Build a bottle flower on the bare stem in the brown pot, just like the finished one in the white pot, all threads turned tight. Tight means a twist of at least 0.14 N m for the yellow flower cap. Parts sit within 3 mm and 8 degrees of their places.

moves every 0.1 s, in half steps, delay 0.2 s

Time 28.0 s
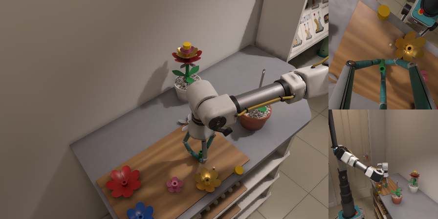C546 R516692381500600500423500437010t500487698i509506698m491505698e607607382

hold
R499482496
R502464498
R504434501
R514410508
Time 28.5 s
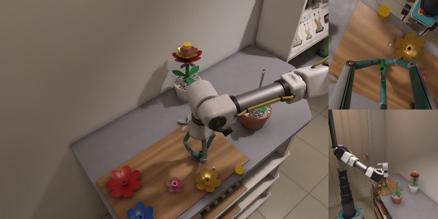C546 R516691381500600500423500437010t500487698i509506698m491505698e607607382

R526392518
R540384527
R549384534500500498500
R556386541
R561388546t500508497i491493496m509493496
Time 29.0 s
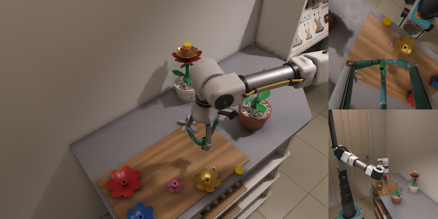C546 R520671385499600500423499437010t500487698i509506698m491505698e614597385

R566392549
R570396550
R572400552
R575404556
R577408557
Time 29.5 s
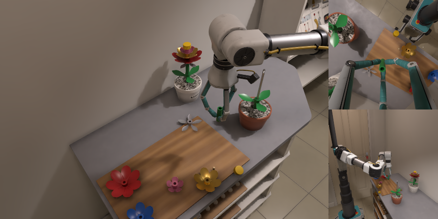C546 R534648396500600500423500437010t500486698i509506698m491505698e626584384

R582414560e559454479
R586420562e557458478
R589430567e555462476
R592442569
R592464569
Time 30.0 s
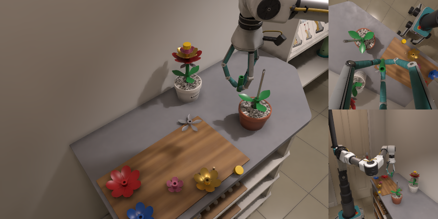C546 R552630410500600500423500437010t500486698i509506698m491505698e638575380

R587484564i492492496
R568504549
R547514534
R523512516
hold
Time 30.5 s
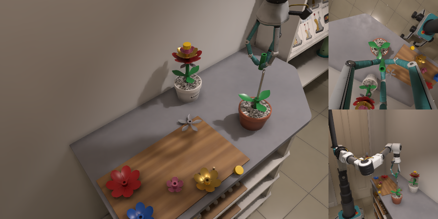C546 R570625424500600499423499437010t500486698i509505698m491505698e646572376

hold
hold
R499502496
R502508498
R502510498
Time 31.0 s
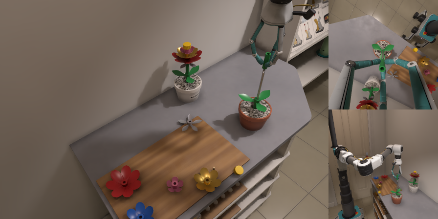C546 R572626426500600500423500437010t500486698i509505698m491505698e647572375

R502510498
R499508496
R497508496
hold
hold
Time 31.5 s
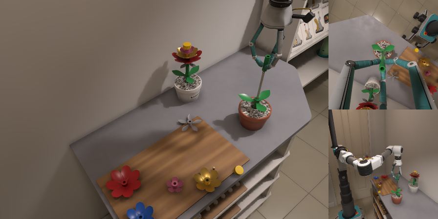C546 R572629426500600500423500437010t500486698i509505698m491505698e647572375

R499498496
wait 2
R499508496
R499520496
R501538496
R502550498
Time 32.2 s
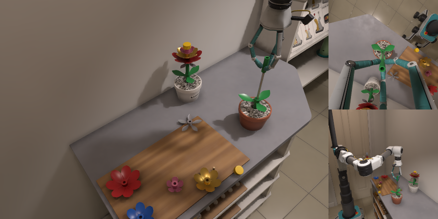C546 R572631426500600500423500437010t500486698i509505698m491505698e647572375

R500562498
R500568498
R499572496
R499574496t500508498m508493496
R499572496
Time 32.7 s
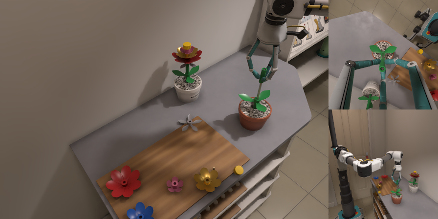C546 R572645426500600500423500437010t500486698i509505698m491505698e648574374

R499568496
R499558496
R500544498
R500528498
R502518498
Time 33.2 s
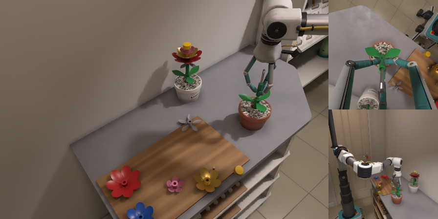C546 R572659426500600500423500437010t500486699i509505698m491504698e648577374

hold
hold
hold
hold
hold
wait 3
